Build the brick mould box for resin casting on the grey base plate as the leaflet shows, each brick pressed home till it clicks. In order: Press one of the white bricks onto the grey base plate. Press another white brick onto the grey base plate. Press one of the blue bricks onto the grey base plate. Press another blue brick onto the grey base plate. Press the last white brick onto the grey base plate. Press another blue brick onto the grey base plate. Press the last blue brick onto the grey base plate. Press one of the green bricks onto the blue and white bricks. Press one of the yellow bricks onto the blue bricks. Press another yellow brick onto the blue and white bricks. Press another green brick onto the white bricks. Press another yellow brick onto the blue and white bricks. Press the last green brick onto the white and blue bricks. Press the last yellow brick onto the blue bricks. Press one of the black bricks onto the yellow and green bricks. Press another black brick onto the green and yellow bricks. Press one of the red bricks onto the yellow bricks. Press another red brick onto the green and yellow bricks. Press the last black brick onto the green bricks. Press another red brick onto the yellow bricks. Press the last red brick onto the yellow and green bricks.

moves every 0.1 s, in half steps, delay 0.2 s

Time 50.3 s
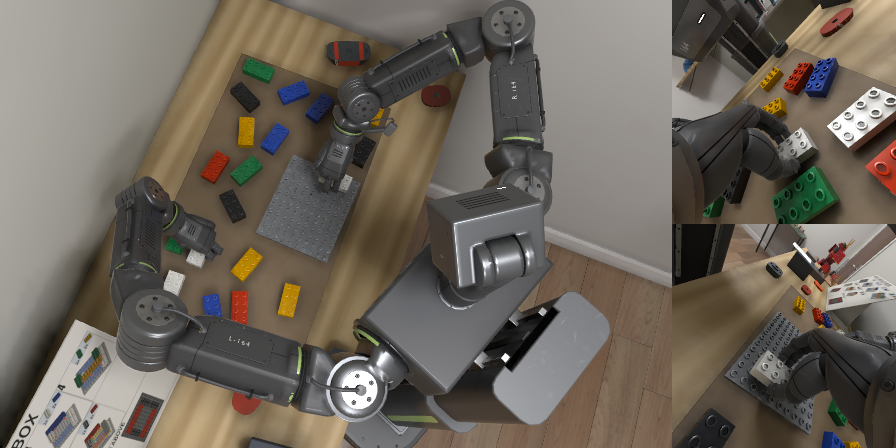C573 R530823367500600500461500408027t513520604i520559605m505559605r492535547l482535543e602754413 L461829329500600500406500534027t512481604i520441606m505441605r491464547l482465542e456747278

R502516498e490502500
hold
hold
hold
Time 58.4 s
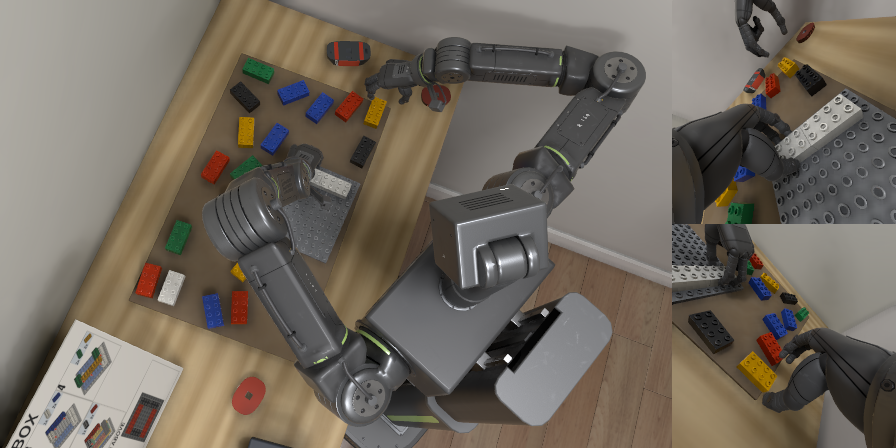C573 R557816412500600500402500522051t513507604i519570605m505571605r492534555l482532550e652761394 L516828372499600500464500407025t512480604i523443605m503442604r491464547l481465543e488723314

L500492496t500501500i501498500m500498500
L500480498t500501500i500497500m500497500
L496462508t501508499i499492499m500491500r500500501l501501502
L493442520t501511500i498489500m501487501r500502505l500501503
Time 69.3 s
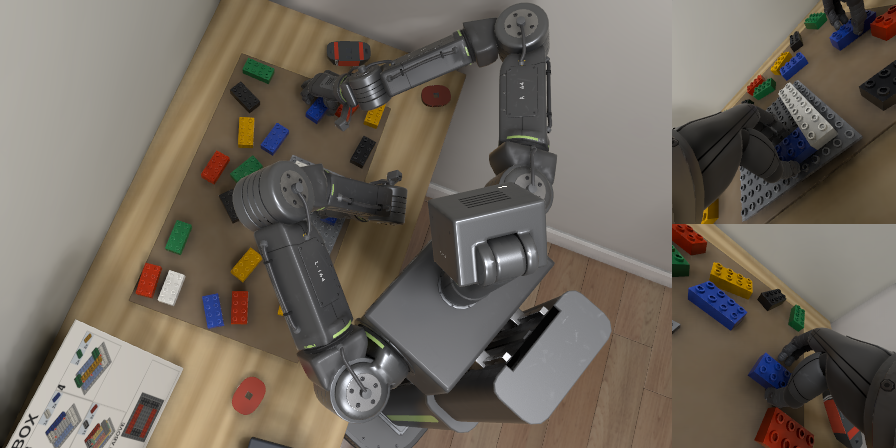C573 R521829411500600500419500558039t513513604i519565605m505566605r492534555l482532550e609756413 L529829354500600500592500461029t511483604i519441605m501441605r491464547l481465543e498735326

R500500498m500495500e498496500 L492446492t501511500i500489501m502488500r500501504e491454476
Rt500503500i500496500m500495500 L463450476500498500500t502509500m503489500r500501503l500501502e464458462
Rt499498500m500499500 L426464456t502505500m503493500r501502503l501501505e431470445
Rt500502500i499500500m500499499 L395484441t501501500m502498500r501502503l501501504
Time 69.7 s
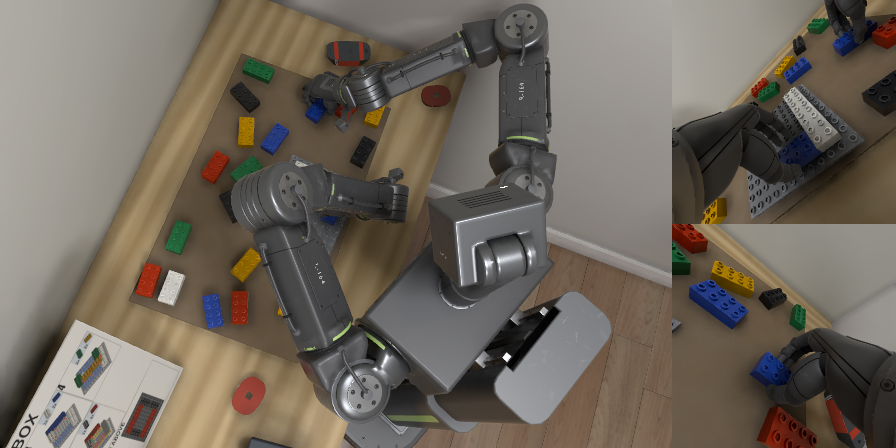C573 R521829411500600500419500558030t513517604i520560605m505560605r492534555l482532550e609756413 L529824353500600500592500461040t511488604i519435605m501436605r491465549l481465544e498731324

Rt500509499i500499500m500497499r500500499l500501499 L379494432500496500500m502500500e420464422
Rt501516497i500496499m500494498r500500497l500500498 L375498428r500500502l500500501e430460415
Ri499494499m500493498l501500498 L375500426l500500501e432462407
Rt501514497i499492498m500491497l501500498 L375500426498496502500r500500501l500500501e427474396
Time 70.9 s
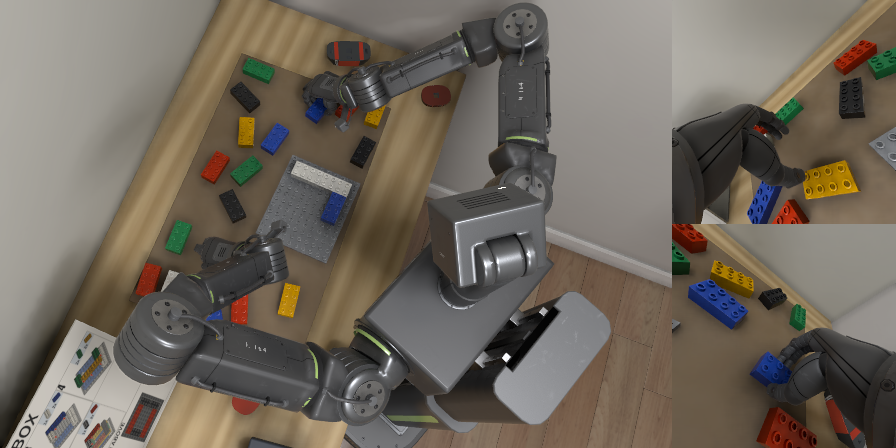C573 R521829411500600500419500558027t513519604i520558605m506558605r492534550l482533545e609755413 L472819322501600500594499465051t512493604i519429606m505429605r492466555l482467550e461724268

L408528446500496502500e501578386
L442526465
L471514483
Rm499492498r499501499l500501500
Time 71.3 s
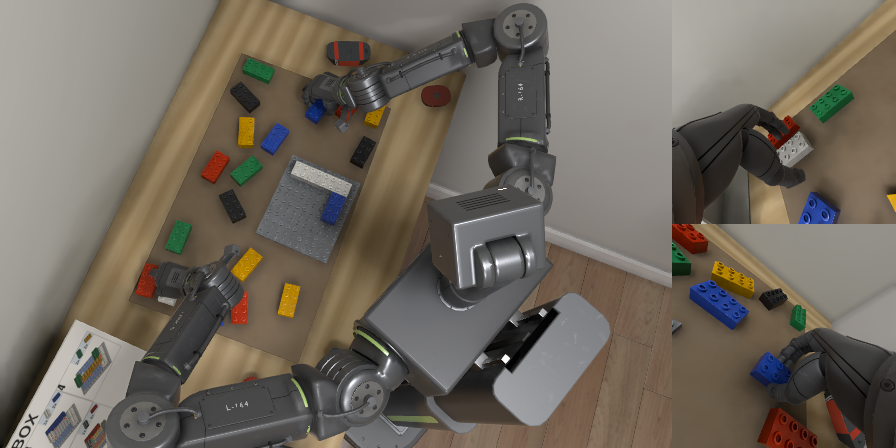C573 R521829411500600500419500558027t513519604i520558605m506558605r492535548l482534543e609755413 L452821310501600500595499467051t512493604i519429606m505429605r492466555l482467550e457739239

L500500498
hold
hold
hold
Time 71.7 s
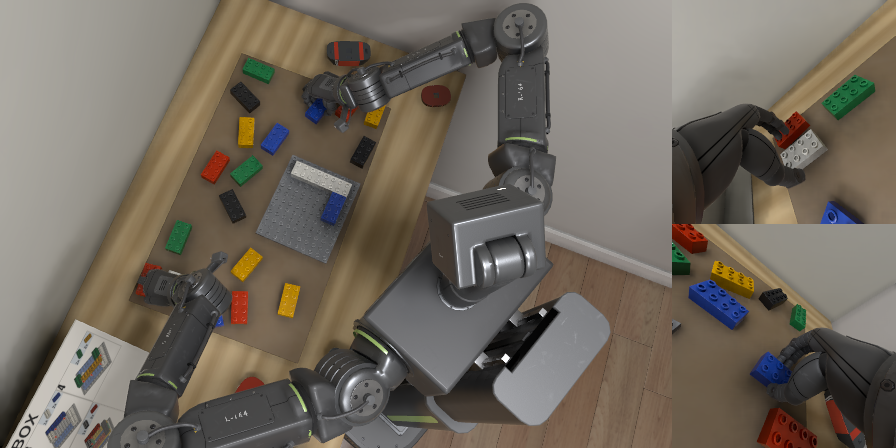C573 R521829411500600500419500558027t513519604i520558605m505558605r491536547l482535543e609755413 L449823308500600500595500468051t512493604i519429606m505429605r492466555l482467550e458742235

hold
L502498502
hold
hold
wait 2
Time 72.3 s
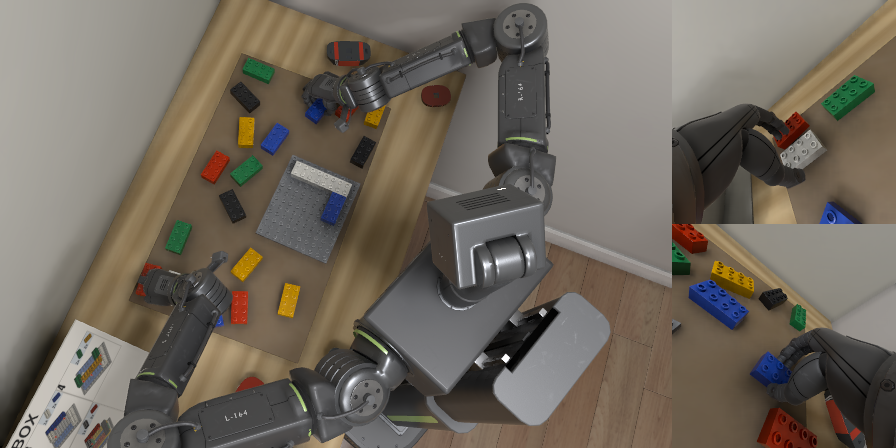C573 R521829411500600500419500558027t513519604i520558605m505558605r491536547l482535543e609755413 L449823308500600500595500468051t512493604i519429606m505429605r492466555l482467550e458742236

R502490498 L502504504500498500500t500494500i500503499m500505500
R502480498 L502508508e493510514
R502462498 L502512508i501504500m500505500e493516514
R502452498500498500500 L500512504i500501500m500501500e496520508
R500450494500484502500 L500514500t501494499i500504500m500503499r500500499l501500499e496522500
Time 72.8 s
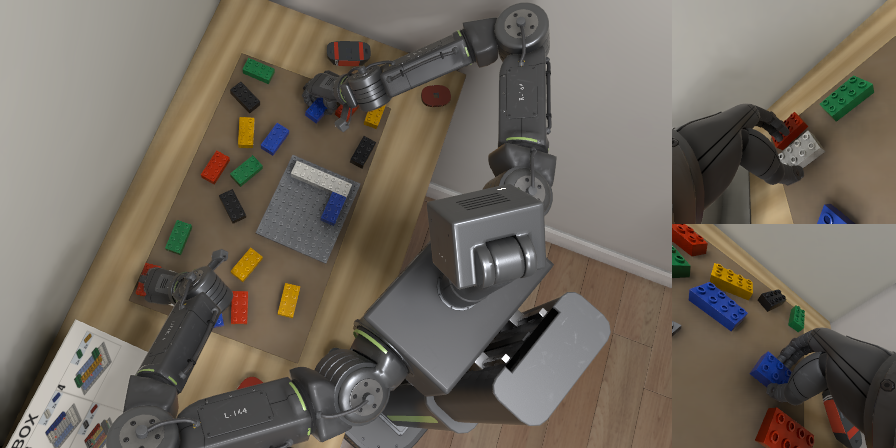C573 R521827411500600500419500558027t513519604i520558605m505558605r491536547l482535543e609755413 L449824309500600500595500469043t512488604i519432605m505433605r492466555l482467550e457742237

R501456488500470500500 L502516498t501500500i500501500m500501500r500500501l500501500e496522500
R501468480500458500500 L508514496t500495500i500503500m500504500r499500500e498522502
R501474472500452500500 L512510497t500501500i500501500m500500501r500500501e498520498
R502482466500450500500 L510510496t500495500i500503500m500502500r500500499e498518496
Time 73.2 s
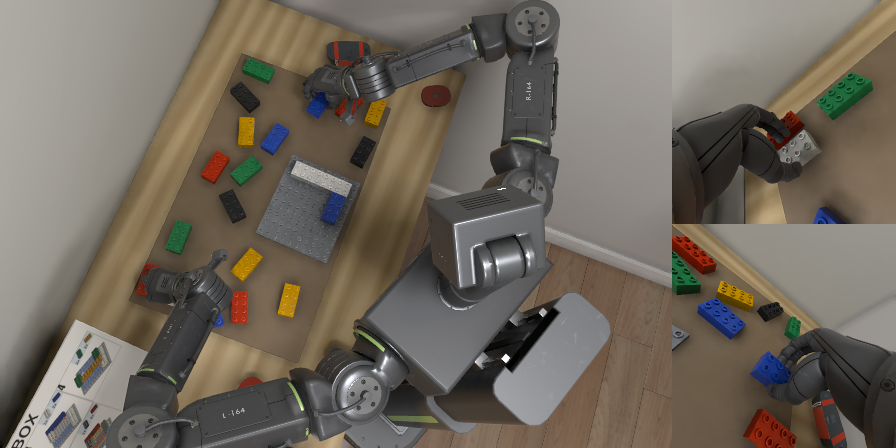C573 R521820410500600500413500550027t513519604i520558605m505558605r491536547l482535543e612752412 L449827310500600500595500469038t513485604i520435605m505435605r492466555l482467550e457746237

R502486464500450500500 L506510496t500502500i501500500m500499500r500500501e498516496
R502490462500450502500t502515497m500492497 Li500499500e500516500
R502494462498448502500 Li500499500
R502496460498448500500
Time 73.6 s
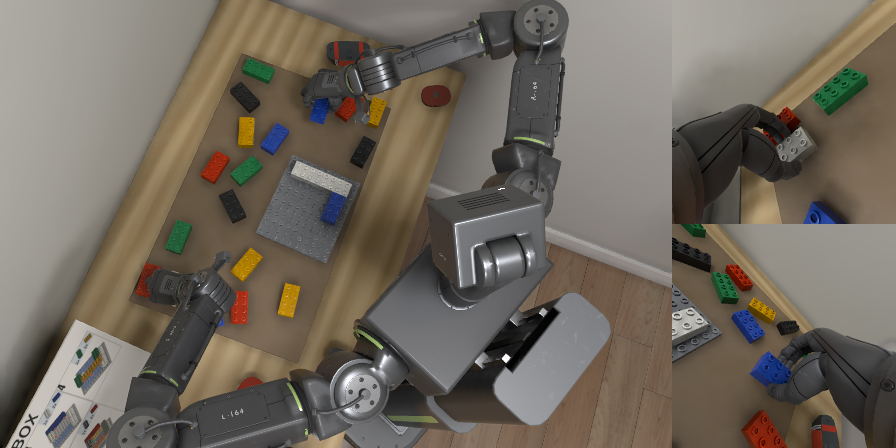C573 R521817405500600500403500523027t513519604i520558605m505558605r491536547l482535543e614749412 L450829309500600500595500469034t513483604i520436605m505437605r492466555l482468550e456749237

R500498460500448500500e494502502
R500498460500450500500e496508504 Lr500500499
R502498460500450500500e492510504
R504500462500450500500e490508504
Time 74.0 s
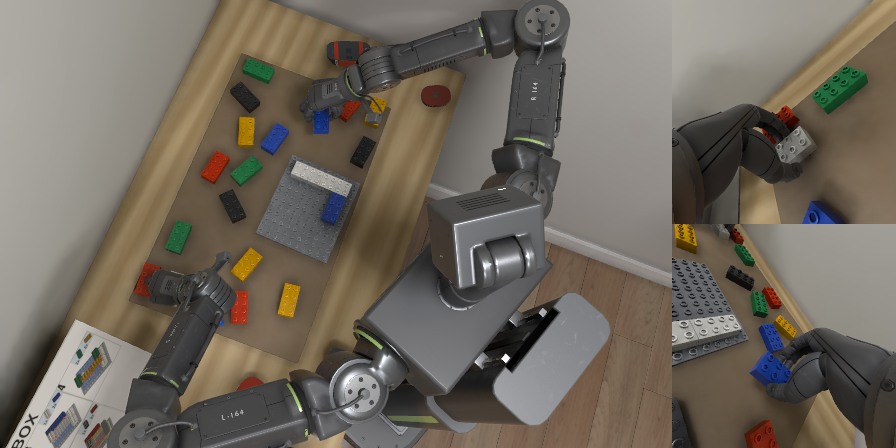C573 R522816398500600500400500493027t514519605i520558605m505558605r491536547l482535543e615748412 L450829309500600500595500469037t513486604i520435605m505436605r492466556l482468550e456750236

R502500460500448500500e482506503
R502498460500448502500e478506503
R502498460498448500500
R502498460498448500500
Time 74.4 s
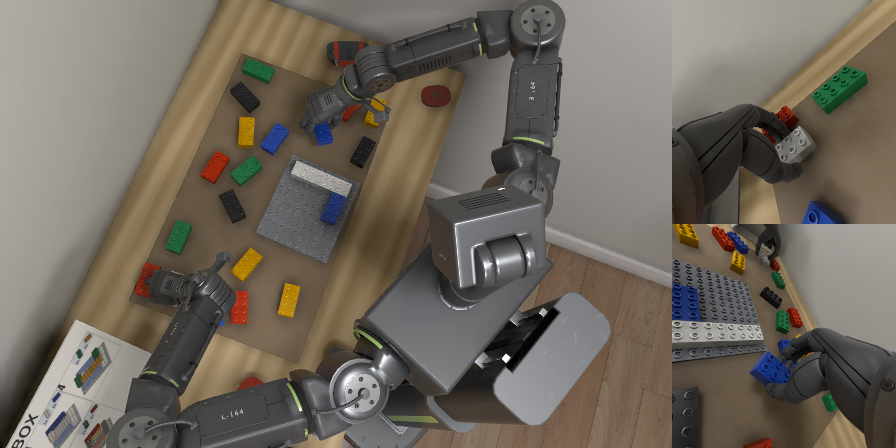C573 R522817392500600500406500465027t514519605i520558605m505558605r491536547l482535543e613750412 L450829309500600500595500469037t513486604i520435605m505436605r492466555l482468550e456750236

R502500460500450500500
R502500460500450502500t500515496i499493499
R502498460500450502500
R502498462500448500500
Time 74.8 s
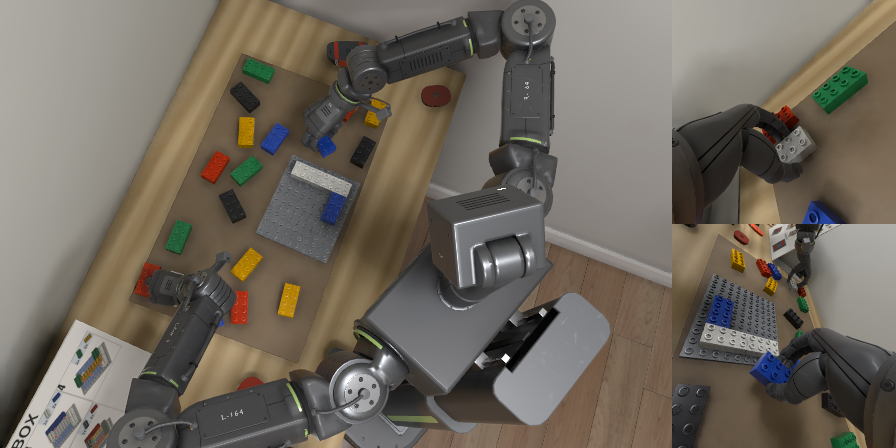C573 R522816385500600500421500439027t514519605i520558605m505558605r491536547l482535543e609751413 L450829309500600500595500469037t513486604i520435605m505436605r492466555l482468550e456750236

R502498460500448500500
R502500460500448500500
R502500460500450500500e452504500
R502500460500450500500e450504500
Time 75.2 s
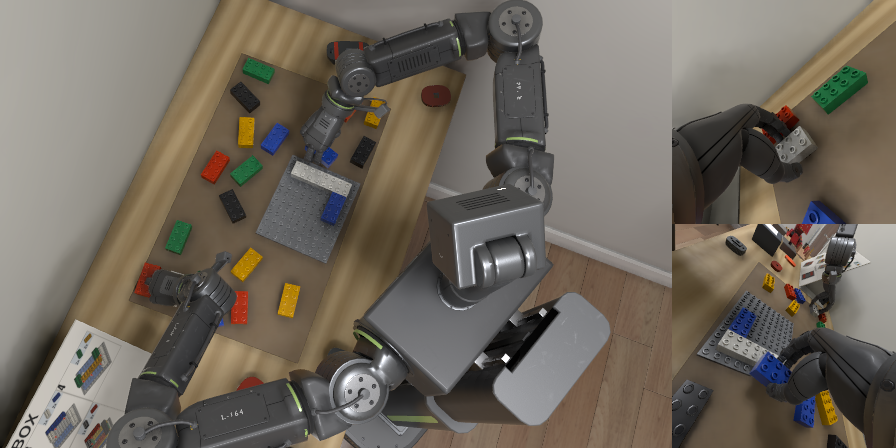C573 R522816379500600500443500418027t514519604i519558605m505558605r491536547l482535543e604753413 L450829309500600500595500469037t513486604i520435605m505436605r492466555l482468550e456750236

R502498462500450500500e454504500
R502498462498450500500e448504496 Le498496504
R502500462498452500500
R501500472500466500500
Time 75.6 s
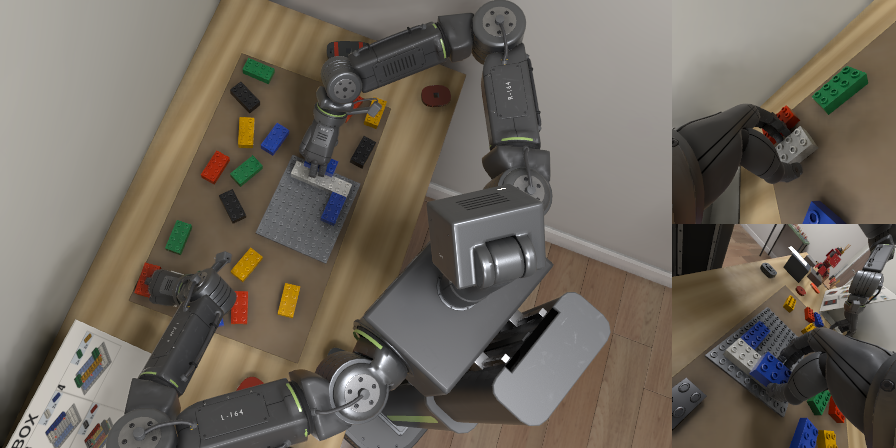C573 R522816372500600500469500405027t514519604i519558605m505558605r491536547l482535543e597754413 L450829309500600500595500469037t513486604i520435605m505436605r492466555l482468550e456750236

R501498484500482500500
R502498496
hold
L502500500
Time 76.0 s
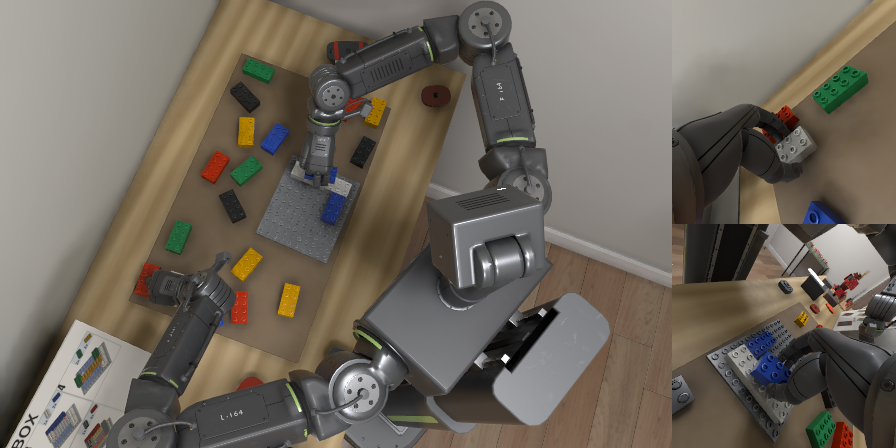C573 R522816368500600500487500401027t514519604i519558605m505558605r491536547l482535543e591755413 L450829309500600500595500469037t513486604i520435605m505436605r492466555l482468550e456750236

hold
hold
R503500486500484500500
R501500474500468500500
R502500464500454500500
